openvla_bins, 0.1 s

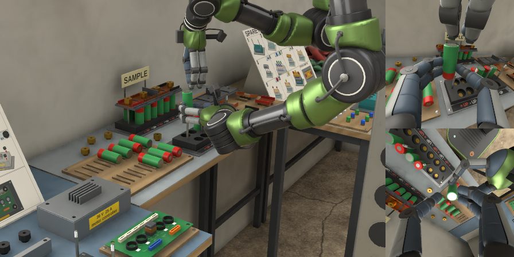R 0 -125 1436, -2 93 36, 32 35 -88, 29, tips 0 -24 146, 12 23 146, -12 23 146. L -6 -54 1444, -60 -21 77, 80 -23 55, 20, tips 0 18 144, 12 -19 146, -12 -19 146. Base. Camera 1463, 2 -93 -37

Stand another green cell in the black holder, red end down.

128 132 130 128 128 128 60 128 128 128 128 128 128 128 128 128 128 128 129 130 127 129 11 128 128 128 128 128 128 128 128 128 128 128 128
